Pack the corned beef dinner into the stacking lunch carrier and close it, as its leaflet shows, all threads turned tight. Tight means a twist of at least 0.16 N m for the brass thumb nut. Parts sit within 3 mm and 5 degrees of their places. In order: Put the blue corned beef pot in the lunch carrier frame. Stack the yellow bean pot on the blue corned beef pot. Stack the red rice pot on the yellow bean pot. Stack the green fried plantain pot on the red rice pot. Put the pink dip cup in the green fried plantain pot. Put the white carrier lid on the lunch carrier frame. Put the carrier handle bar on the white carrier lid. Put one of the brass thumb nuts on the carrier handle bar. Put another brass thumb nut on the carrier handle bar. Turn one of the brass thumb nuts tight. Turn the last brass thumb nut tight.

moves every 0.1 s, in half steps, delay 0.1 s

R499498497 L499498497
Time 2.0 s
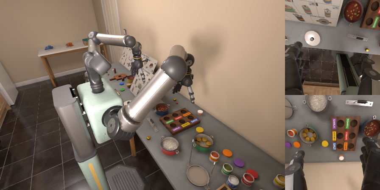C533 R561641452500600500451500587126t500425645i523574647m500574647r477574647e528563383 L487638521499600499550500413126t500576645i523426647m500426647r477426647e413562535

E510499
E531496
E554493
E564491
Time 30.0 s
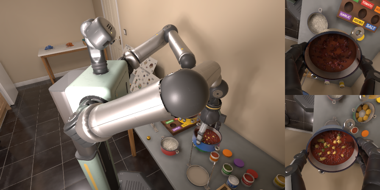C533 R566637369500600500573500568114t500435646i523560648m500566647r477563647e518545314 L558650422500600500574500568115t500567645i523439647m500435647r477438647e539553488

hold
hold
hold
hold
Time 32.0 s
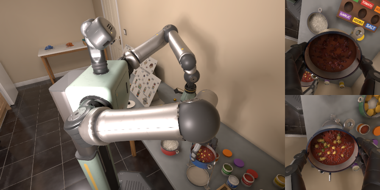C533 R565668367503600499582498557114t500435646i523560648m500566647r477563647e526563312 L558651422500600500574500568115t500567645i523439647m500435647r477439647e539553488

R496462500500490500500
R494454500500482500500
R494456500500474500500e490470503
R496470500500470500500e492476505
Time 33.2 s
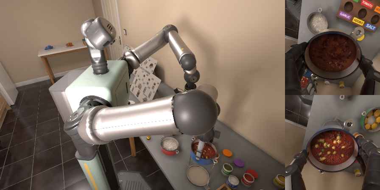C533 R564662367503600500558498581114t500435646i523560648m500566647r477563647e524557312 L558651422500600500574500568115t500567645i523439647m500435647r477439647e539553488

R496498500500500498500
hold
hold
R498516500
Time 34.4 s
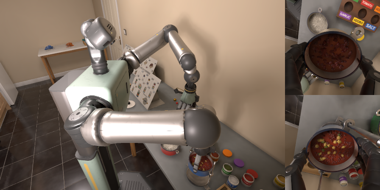C533 R564688367503600500558498581114t500435646i523560648m500566647r477563647e530572315 L558651422500600500574500568115t500567645i523439647m500435647r477439647e539553488

R496564500e511548513
R496560500e509548513
R496550500e507538515
R496536500e504534504
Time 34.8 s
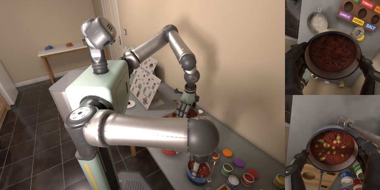C533 R564704367503600500558498581114t500435646i523560648m500566647r477563647e532584318 L558651422500600500574500568115t500567645i523439647m500435647r477439647e539553488

R496520500e502530498 Le502502498
R496514500e500526496
R498512500e500524498
hold
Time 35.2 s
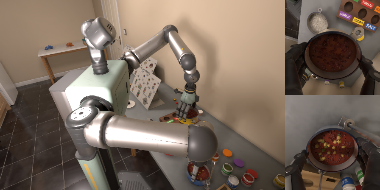C533 R564708367503600500558498581114t500435646i523560648m500566647r477563647e533588318 L558651422500600500574500568115t500567645i523439647m500435647r477439647e539553488

R496502498
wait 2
R496502498t500519503i500493501m500488503r500488502
Rt500500501i500500501m500500501r500500501
Rt500499500i500501500m500501500r500501500
hold
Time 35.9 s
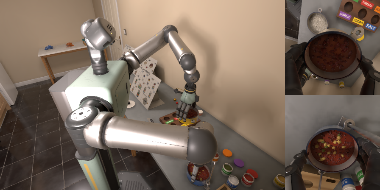C533 R564708367504600500558497581116t500434646i523561648m500567647r477564647e532590317 L558651422500600500574500568115t500567645i523439647m500435647r477439647e539554488

Rt500501500i500501500m500500501r500500501
Rt500499500m500500501r500500501
Rt500495500i500505500m500503500r500504500
Rt500492500i500510500m500504500r500507500
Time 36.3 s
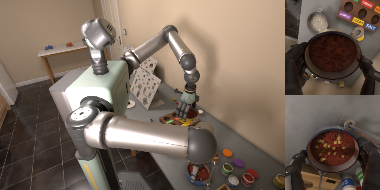C533 R564709367503600500558498581122t500431646i523564648m500570648r477568648e532590317 L558651422500600500574500568115t500567645i523439647m500435647r477439647e539554488

Rt500493499i500509499m500504499r500507499
R498498500i500506499r500503499
hold
hold
hold
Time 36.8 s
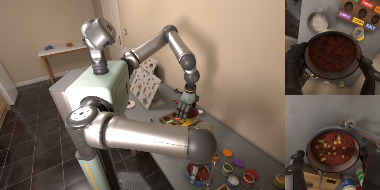C533 R564709367503600500558498581126t500424645i523574647m500574647r477574647e532590317 L558651422500600500574500568115t500567645i523439647m500435647r477439647e539554488

hold
R498486500
R498470500
R498450498
R498432500
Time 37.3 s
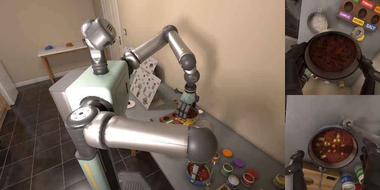C533 R564703367504600500558498581126t500424645i523574647m500574647r477574647e532586316 L558651422500600500574500568115t500567645i523439647m500435647r477439647e539554488

R498412500e493444491
R498398498e489430491
R498394500
R498394500
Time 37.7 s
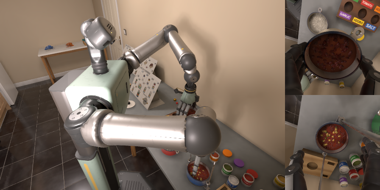C533 R564685367504600500558498581126t500424645i523574647m500574647r477574646e530576313 L558651422500600500574500568115t500567645i523439647m500435647r477439647e539553488

R498392500
R494392498e477438490 L498494496
R481404491500500502500e473442486 L499490482
R463420481e470454474 L503484464
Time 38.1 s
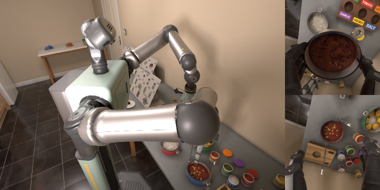C533 R564662367504600500558498581126t500424645i523574647m500574647r477574646e525562310 L558650421500600500574500568115t500567645i523439647m500435647r477439647e539553488

R434458471500496502500e471476462 L507474438
R412500463500494504500e473496452 L508468418
R408534467500492504500e483514459 L509468408500502500500
R413554480500490502500 L511470407
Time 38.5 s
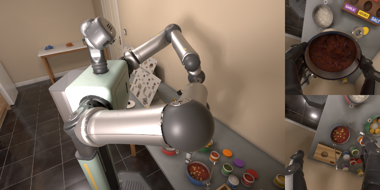C533 R546658360502600500555499584126t500424645i523574647m500574647r477574646e517556299 L561645404500600500574500567115t500567645i523439647m500435647r477439647e542550472

R422568496500488502500 L511474409e501480406
R429578509500488502500 L511478409e491472401
R437582515500488502500 L511484411e491486403
R441582518500488502500 L511490409e495504405
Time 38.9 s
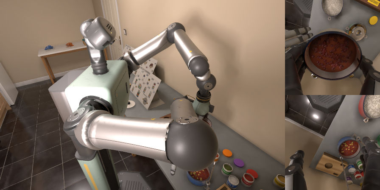C533 R531674361501600500547500588126t500424645i523574647m500574647r477574646e521566299 L564641384499600501574500567115t500567645i523439647m500435647r477439647e541546451

R455566515500490502500 L509506410498502500500e497518408
R469546512500494500500 L506520420
R483522507500496500500 L504530450
L500530478
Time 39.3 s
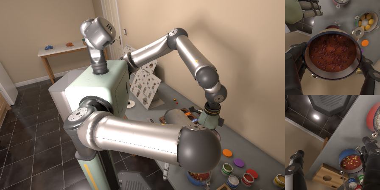C533 R524685363500600500542500591126t500424645i523574647m500574647r477574646e525573302 L565644368499600500575501567115t500567645i523439647m500435647r477438647e540549437

L498518498
R498498504
hold
hold
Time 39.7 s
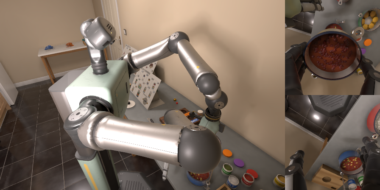C533 R524686363500600500542500591126t500424645i523574647m500574647r477574646e525574302 L566648366499600500575501567115t500567645i523439647m500435647r477439647e541552433

hold
hold
L498496504
R500498504 L498496506
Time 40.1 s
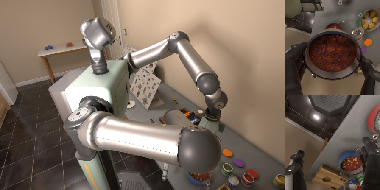C533 R524686363500600500542500591126t500424645i523574647m500574647r477574646e525574302 L566648366499600500575501567115t500567645i523439647m500435647r477439647e541552433

hold
L498494504
hold
hold
L495510510500504500500
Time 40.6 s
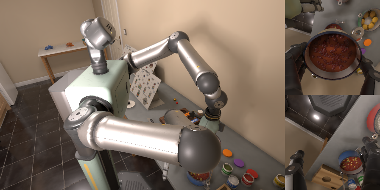C533 R524686363500600500542500591126t500424645i523574647m500574647r477574646e525574302 L566648367499600500575501567115t500567645i523439647m500435647r477439647e541552434

L493528518500506500500
L495548518500506498500
L497560512
R498498502 L498566506500502500500
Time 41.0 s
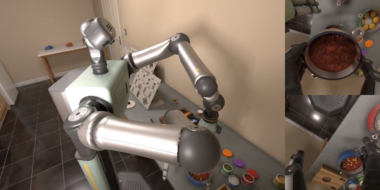C533 R524686364500600500542500591126t500424645i523574647m500574647r477574646e525574302 L565656369500600500577500564115t500567645i523439647m500435647r477439647e544557435

L496564502
L498550502e507530488
L498538502e505522490
L496518502e502514494
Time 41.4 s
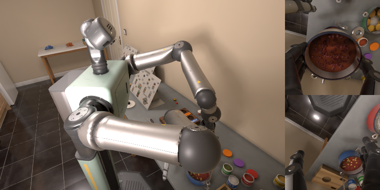C533 R524686363500600500542500591126t500424645i523574647m500574647r477574646e525574302 L565670369500600500578500563115t500567645i523439647m500435647r477439647e546565433

Le500504496
Li500519501r500526502
hold
L498494502
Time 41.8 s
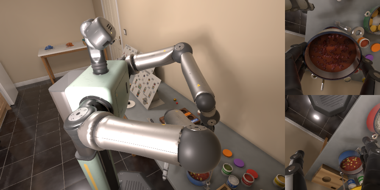C533 R524685363500600500542500591126t500424645i523574647m500574647r477574646e525574302 L565672369500600500578500563115t500567645i523439647m500435647r477439647e546565433

L500478500500494500500
L500462498500488500500
L498454496500482500500
L498456498500476500500
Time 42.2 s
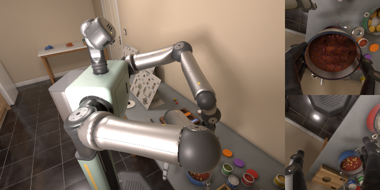C533 R524685363500600500542500591126t500424645i523574647m500574647r477574646e525574302 L565668369500600500575500567115t500567645i523439647m500435647r477439647e545563433

L500470500500472500500
L498488502500470500500
L498498502500474500500
L500500502500480500500
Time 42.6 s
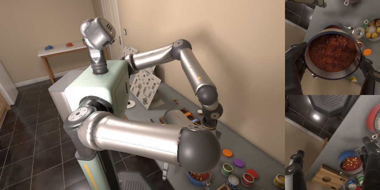C533 R524685363500600500542500591126t500424645i523574647m500574647r477574646e525574302 L565662368500600500558500582115t500567645i523439647m500435647r477439647e545562434

L498502502500488500500
L496506502
L496508502
L498506502
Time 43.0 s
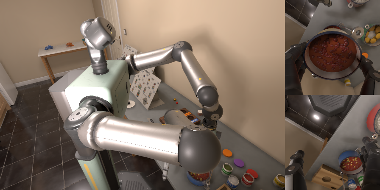C533 R524685363500600500542500591126t500424645i523574647m500574647r477574646e525574302 L565664368499600500551500586115t500567645i523439647m500435647r477439647e546564434

L498502502
L498498502
hold
hold
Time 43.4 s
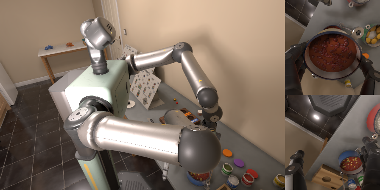C533 R524685363500600500542500591126t500424645i523574647m500574647r477574646e525574302 L565665368500600501551500586115t500567645i523439647m500435647r477439647e546565434

L498514502
L498534502
L498550502
L498558502e505534488
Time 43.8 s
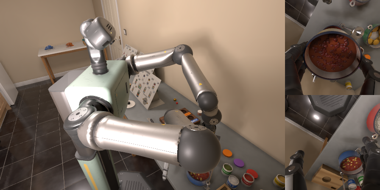C533 R524685363500600500542500591126t500424645i523574647m500574647r477574646e525574302 L565672368499600501551500586115t500567645i523439647m500435647r477439647e547569433

L498564502e505538488
L498562502498498498500e505542488
L498560502
L498558502
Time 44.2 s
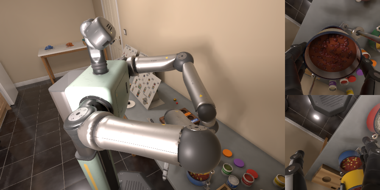C533 R524685363500600500542500591126t500424645i523574647m500574647r477574646e525574302 L565687368500600500551500586115t500567645i523439647m500435647r477439647e548578431

L498552502
L498544502
L498528502
L498516502
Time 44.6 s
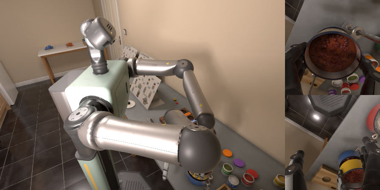C533 R524685363500600500542500591126t500424645i523574647m500574647r477574646e525574302 L565698368500600500551500586115t500567645i523439647m500435647r477439647e548585429

L498512502500500500500
L498512502
hold
hold
